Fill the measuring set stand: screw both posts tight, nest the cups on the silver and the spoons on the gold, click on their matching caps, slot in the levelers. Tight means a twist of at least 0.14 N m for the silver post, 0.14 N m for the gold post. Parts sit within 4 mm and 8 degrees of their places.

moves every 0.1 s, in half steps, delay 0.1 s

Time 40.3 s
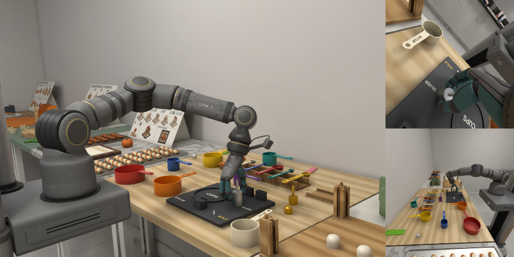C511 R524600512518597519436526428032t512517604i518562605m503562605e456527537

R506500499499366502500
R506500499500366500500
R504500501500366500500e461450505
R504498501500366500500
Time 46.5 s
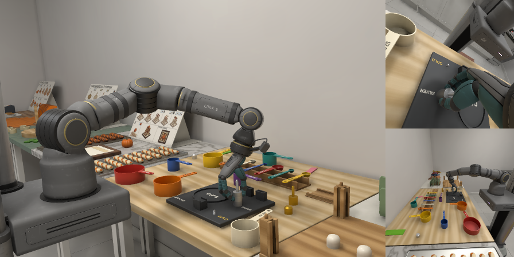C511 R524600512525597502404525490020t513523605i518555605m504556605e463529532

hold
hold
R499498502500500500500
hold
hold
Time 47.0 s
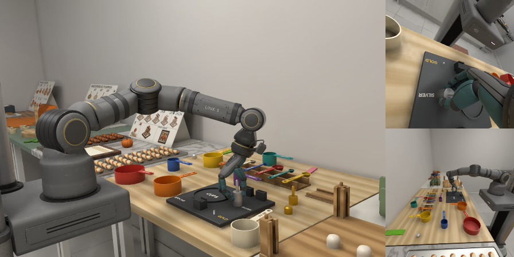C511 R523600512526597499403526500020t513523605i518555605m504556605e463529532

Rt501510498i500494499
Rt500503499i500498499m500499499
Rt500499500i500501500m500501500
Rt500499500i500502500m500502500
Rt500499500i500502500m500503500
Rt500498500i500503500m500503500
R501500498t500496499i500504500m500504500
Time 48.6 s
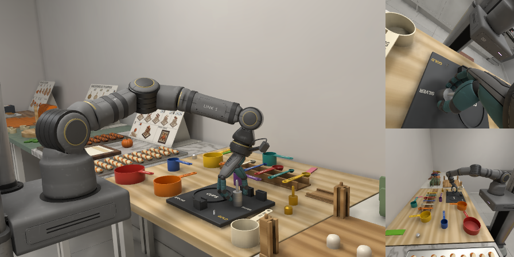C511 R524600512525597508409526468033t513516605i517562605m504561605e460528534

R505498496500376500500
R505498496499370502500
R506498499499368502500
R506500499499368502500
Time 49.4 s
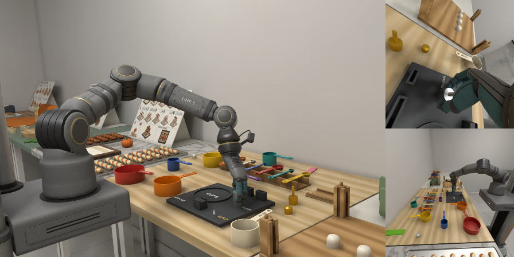C511 R524600513489597524538526411033t513516605i517562605m504561605e446514539

R502500504500370500500
R502502504500370500500
R500500503500368500500
R500498503500368500500
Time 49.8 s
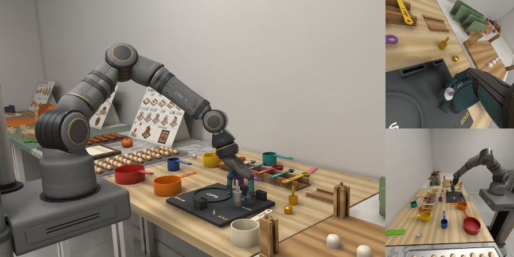C511 R524600513475596508591527468033t513516605i517562605m504561605e451499522

R499494504503368500500
R501494506503368500500e538480388
R500494503503368500500
R498498503502368501500
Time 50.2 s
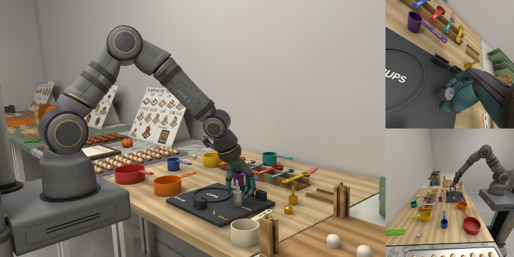C511 R523600513477596486585527546033t513516605i517562605m504561605e458494502

R497500500503368502500
R494500501503368502500
R494500498503368502500
R494500498500368503500
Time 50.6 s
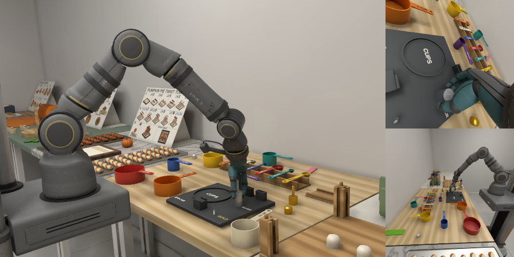C511 R523599513495596474522527594033t513516605i517562605m504561605e464498493

R495502496500372503500
R498502496500384503500e526536505
R498500496500400503500
R498500496500424500500
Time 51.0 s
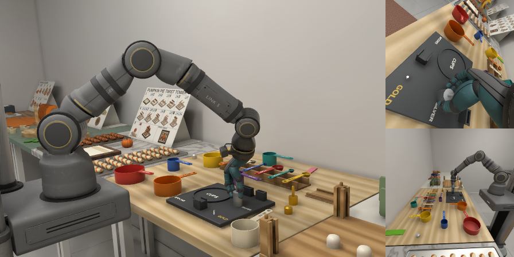C511 R523600513514597478448526582033t513516605i517562605m504561605e469505493

R498500499500446500500t500504500i500498500m500498500
R498500499500470500500t500506500i500496500m500496500
Rt500506500i500496500m500496500
Rt500505500i500496500m500496500
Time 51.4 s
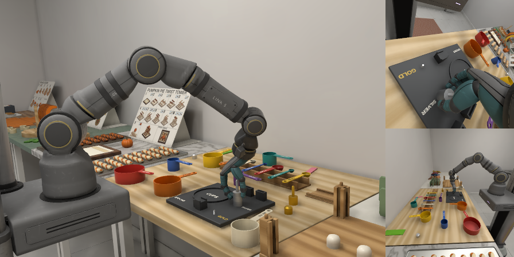C511 R523600513520597483425526561026t513520605i517559605m504559605e470506494

Rt500500499i500496500m500496500
Ri500496500m500495500
Rt500507498i500498499m500499499
Rt501519495i500492497m500497498
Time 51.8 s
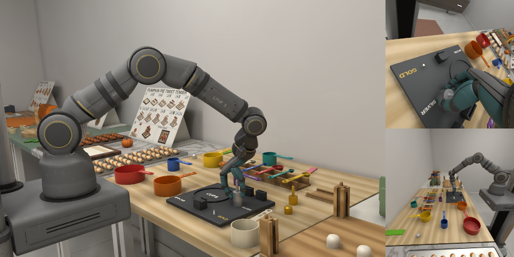C511 R523600513520597483425526561023t513520604i517556605m504556605e470506494

R502498501500504500500t503529490i500486495m500493497
R500498503500522500500t503530488i499483494m500491496
R500498503500546500500t502526490i499486495m500491497
R501500506498574499500t502528488i499484494m500490496
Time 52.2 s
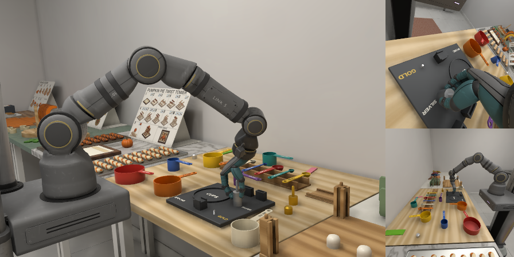C511 R523600512518597481433526570019t513524604i517554604m503557605e470506493

R504500505498598499500
R505500506498616499500t501521492i500489496m501492497
R506500505501626498500t501522492i499488496
R508500503501628498500t501521493i499489497
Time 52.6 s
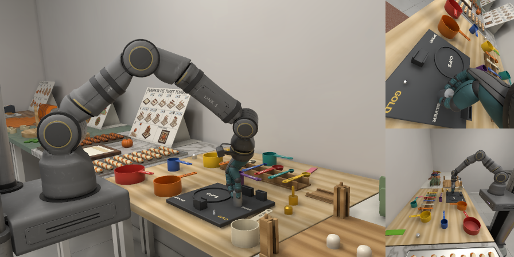C511 R523600513502596474493526596019t513523604i518554604m504556605e466500493

R507498501500630500500t502524491i499488496m500492497
R507500501498632499500t502527489i499485495m500491497e463470537
R507500498498632499500t502528488i499484494m500490496
R505500496498632499500t502525490i499486495m501491497
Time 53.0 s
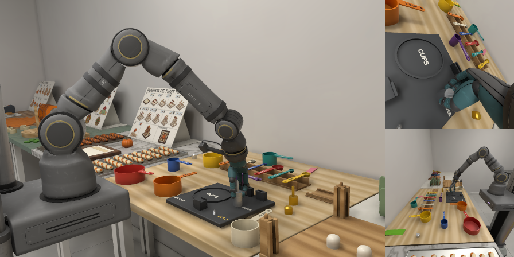C511 R523600514482596481567526569019t513524604i517554605m503557605e459494498

R506500495500630500500t501519494i500490497m501492498
R505500494500630500500t501521493i500489496m501492497
R503502492500632500500t502524491i499487495m500491496e458534629
R502500491498632499500t502526489i499485494m500490496
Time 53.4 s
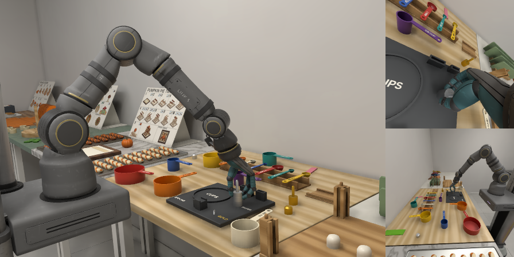C511 R524600514474596501596526497019t513524604i518554605m504557605e453496516

R501500493497632500500t502527488i499484494m500489496
R499500492497632500500
R498498493497634500500t502527489
R496498492498634499500
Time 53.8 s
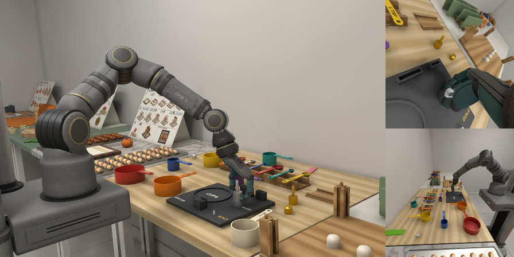C511 R524600513483597520562526426019t513524604i519554604m503557605e446510537

R495498494500632500500
R494500495500632500500
R492500497500632500500e538558499
R492500497500632500500e543546487
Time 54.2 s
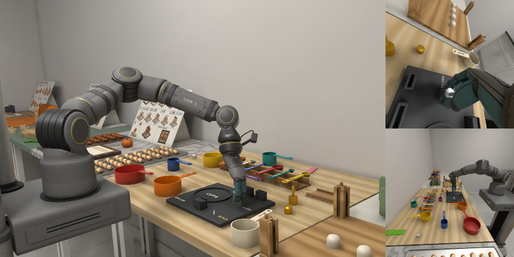C511 R524600513504597525487525404019t513525604i519554604m503557605e450523541

R491502498500632500500e547538478
R492504501502632501500e549526469
R490506503502630501500
R492506504503618500500
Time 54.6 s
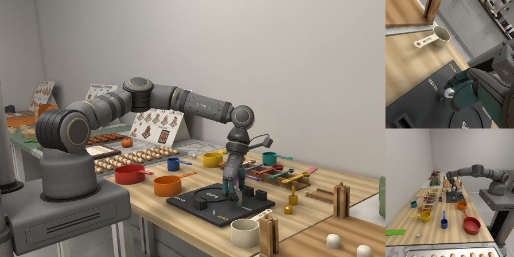C511 R524600512522597513420525445018t511524604i519553604m504557605e459529536

R494506505503602500500
R494504508503578500500t509528488i498488495
R497504508503554500500
R497504508503530500500t514529488e505504496
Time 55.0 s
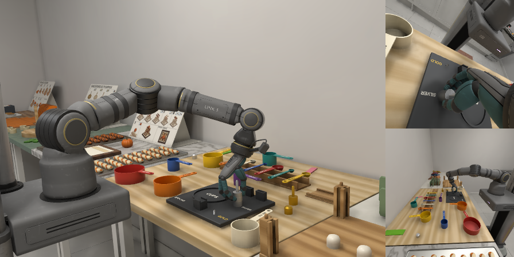C511 R524600512526597500404526494018t505524604i519551604m504557605e463529532

R498504506503514500500
Rt515529488m500489496
hold
Rt517529488
Rt514523492i498491497m500491497
Rt505508499i499497499m500497499
Rt499500500i500501500m500501500
Rt499499500i500501500m500502500
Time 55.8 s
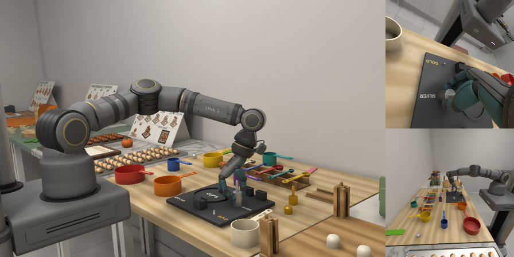C511 R523600512526597499403526499019t506522604i520551604m504556604e463530532

Rt500499499i500502500m500503500
Rt500499499i500502500m500503500
Rt501494499i500506500m500506500
Rt505494501i499509501
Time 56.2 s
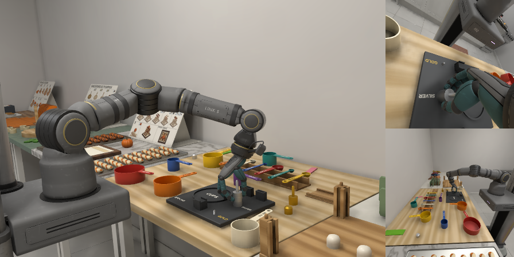C511 R523601512526597499403526500025t505520603i520554604m504560604e463530532

Rt506496501i498509501m500502501
Rt505499501i498504501
R500498500t503501500
R500490500t502501500
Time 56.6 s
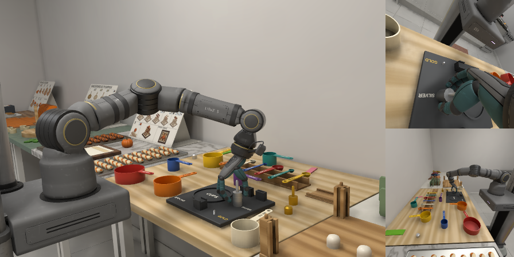C511 R523601512526597499403526500036t511515604i518563605m504563605e463530532

R500480500
R500466500
R500454500
R501444498
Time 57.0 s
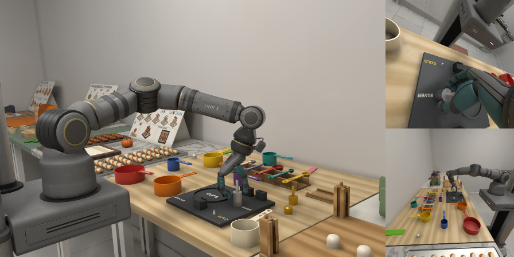C511 R523597513526597499403526500034t512516604i518562605m504563605e462527532

R501438498
R500442500
R500450500
R500468500
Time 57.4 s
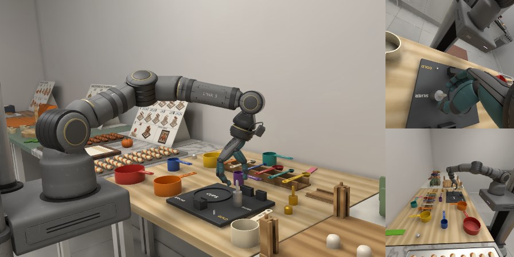C511 R523586513526597499403526500034t512516604i518562605m504563605e461522531

hold
hold
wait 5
R500502500
hold
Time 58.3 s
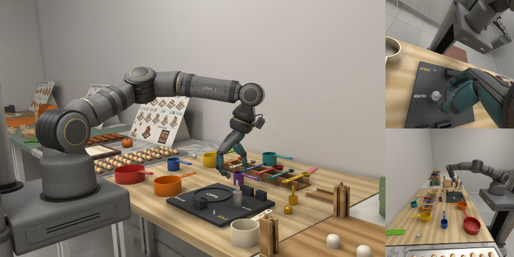C511 R523583513526597499403526500034t512516604i518562605m504563605e461521531

hold
hold
R514490501500474500500t500499500i500502500m500501500e507508498
R529482502500448500500e512512494
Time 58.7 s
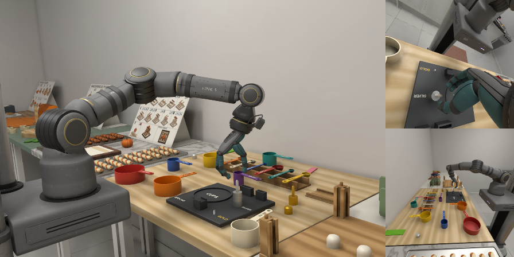C511 R523583513526597500403526499034t512516604i518562605m504563605e461521531

R540480501499422502500
R542482502499410502500m500501500
R542484502500404503500
R540486503500402500500
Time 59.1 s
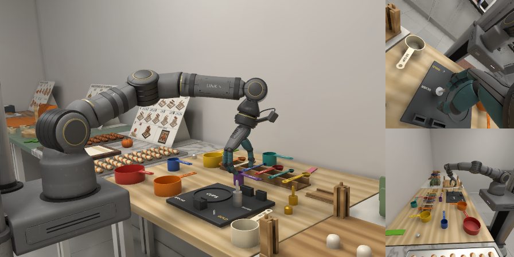C511 R530580514522597511415525453037t512515604i518564605m504564605e463523529

R539492502500400500500
R536494505500400500500e487498513
R536496503500400500500
R536498503498402499500
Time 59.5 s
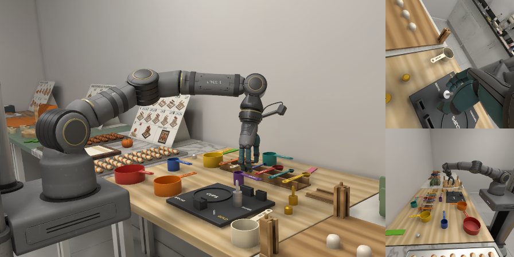C511 R537579515510597522459525412037t512515604i518564605m504564605e462522531

R535502504498400499500
R534504506498400499500
R534504506498400499500
R534506506498402499500
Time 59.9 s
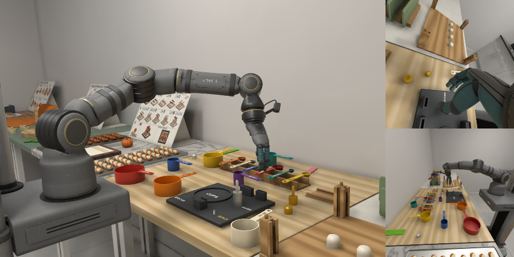C511 R543579516495597523520524405037t512515604i518564605m504564605e459519531

R534510506498402499500e495476491
R534512506498402499500e502474481
R534514506500400497500e509472472
R534514506501400498500e518472461
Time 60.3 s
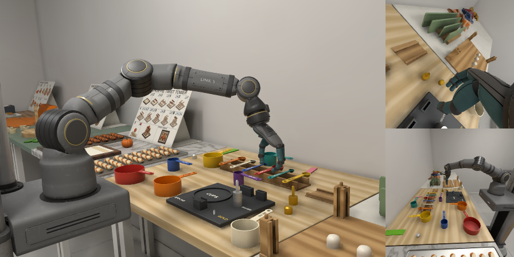C511 R549581517483597515572523435037t512515604i518564605m504564605e459514528

R534518506501400498500
R535520507501400498500
R537524508501400498500
R539528508502402497500
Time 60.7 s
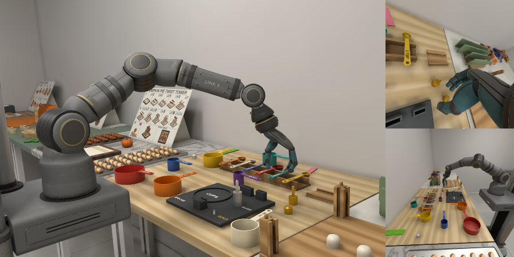C511 R554584517477597501597523491037t512515604i518564605m504564605e465511518

R539532508502406497500
R538536507504412498500
R534532506503430500500
R525526504503450500500
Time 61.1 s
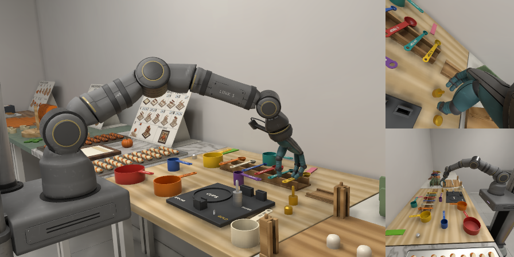C511 R562590519481598489586522546037t512515604i518564605m504564605e475520506

R513516503503472500500
hold
hold
hold
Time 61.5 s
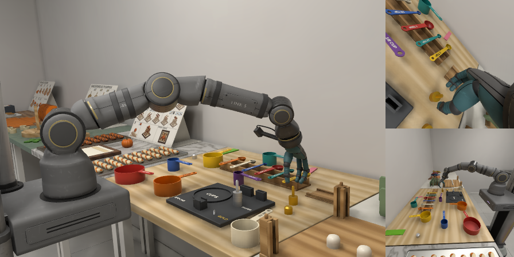C511 R564593519484598487577521561037t512515604i518564605m504564605e477525503

R500512500
R500524500
R500536500
R500540500
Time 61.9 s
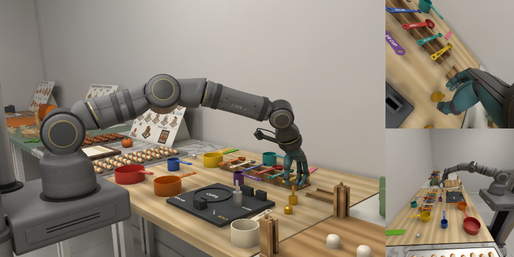C511 R564597519483598487577521560037t512515604i518564605m504564605e478527503

R498542499
R498540499
R500534500
R500526500
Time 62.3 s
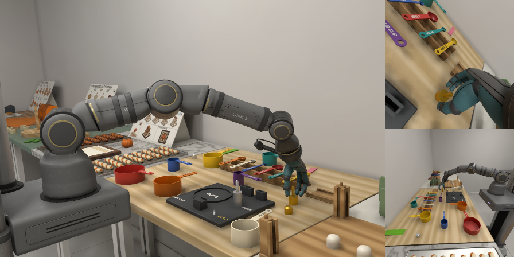C511 R564604519483598487577521560037t512515604i518564605m504564605e479530503

R500518500
R500512500
hold
hold
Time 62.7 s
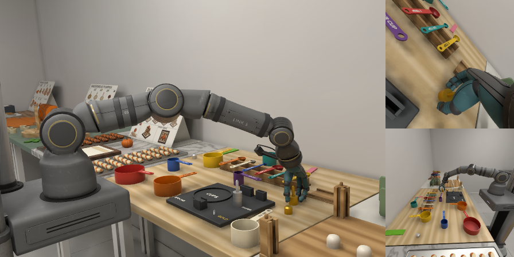C511 R564607519483598487577521560037t512515604i518564605m504564605e479532503

hold
Rt501505500i500495500m500495500
hold
Ri500495500m500495500
Rt500504500i500495500m500494500
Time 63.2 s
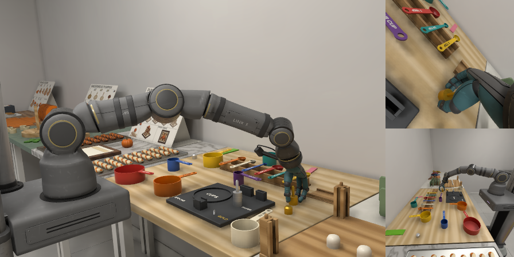C511 R564607519483598487577521560028t513519604i518560605m504560605e479532503

Ri500495500m500494500
Rt500503500i500495500m500494500
Rt500499500i500495500m500499500
Rt500503499i500498499m500499499
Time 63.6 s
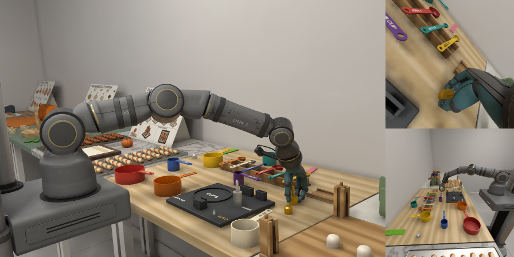C511 R564607519483598487577521560023t513520605i518555606m504555606e479532503

Rt500508499i500497499m500498499
hold
Rt500506499
Rm500497499
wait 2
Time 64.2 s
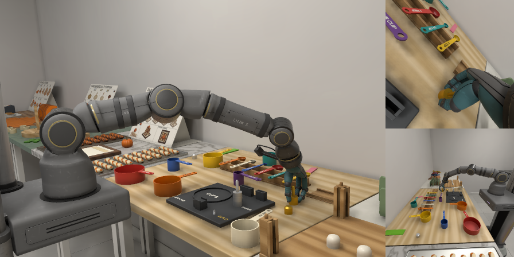C511 R564607519483598487577521560021t513521604i518555605m503555606e479532503

R500492500
R500482500
R500466500
R498458499
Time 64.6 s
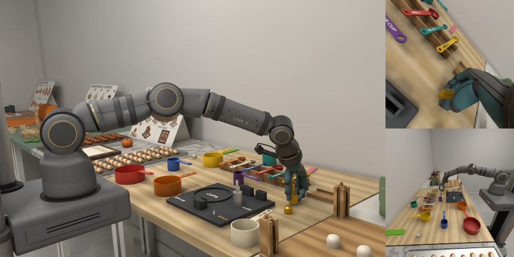C511 R564604519484598487577521560021t513521604i518555605m503555605e479530503

R498452499
R500452500
R500466500
hold
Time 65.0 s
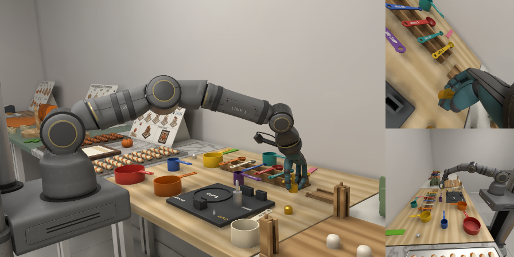C511 R564596519484598488577521560021t513521604i518555605m503555605e478526503

hold
hold
R500484500
R500470500
R500472500
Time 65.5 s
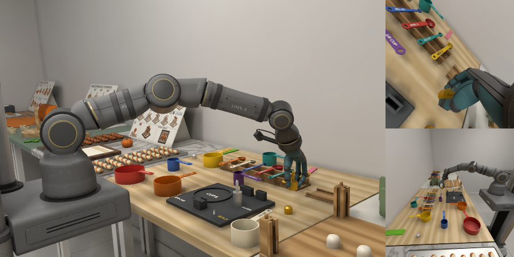C511 R564594519483598488577521560021t513521604i518555605m503555605e477524503

hold
hold
hold
B500501501
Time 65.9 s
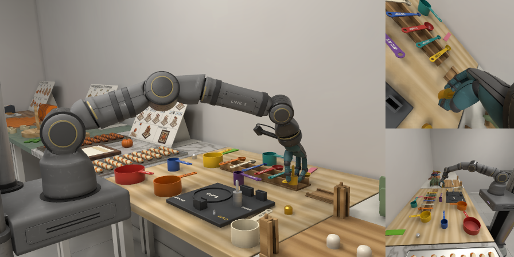C511 R564592519483598487577521560021t513521604i518555605m503555605e477524503

B497504510
R500498500 B493511527
B489518544
B485523555
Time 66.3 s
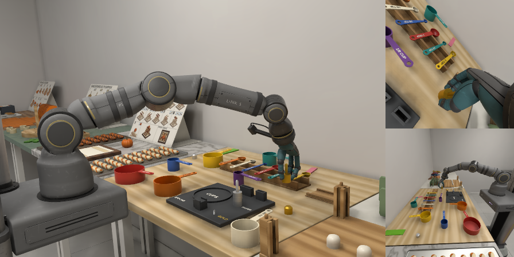C511 R556592532484598486572521566021t513521604i518555605m503555605e470524510

B484525559
B485524556
B488520546
B492513530
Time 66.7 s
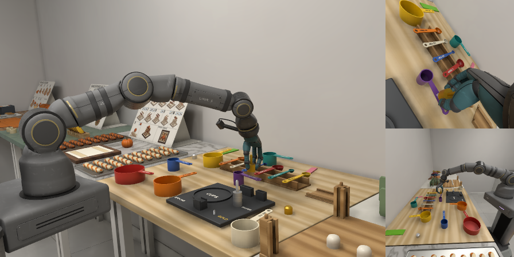C511 R534592560487598484561521577021t513521604i518555605m503555605e453524524

hold
hold
hold
hold
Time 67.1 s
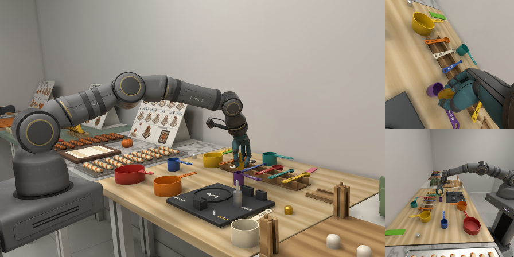C511 R532592563487598484559521578021t513521604i518555605m503555605e451524525

R491478485500494500500
R484460468500484500500
R472452441501468498500
R463460421501452498500
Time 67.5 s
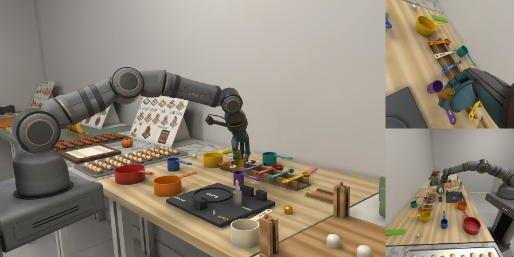C511 R530587557489598483552520583021t513521604i518555605m503555605e450517523

R457472406501436498500t501507499i499496499
R453482401500426500500i499495499
R455490402502422501500t501508499m500496499
R456494403502422501500t501508498
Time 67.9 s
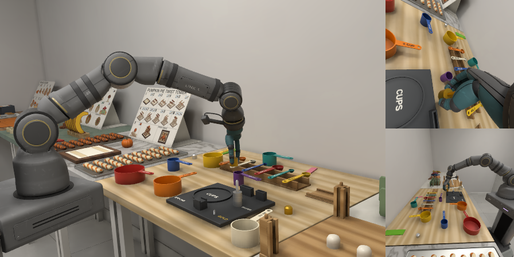C511 R522583540498598481512519597021t513522605i517555605m503555605e449508513

R458496404502420501500
R457498406502420501500
R456504403502420501500
R456512400500422503500
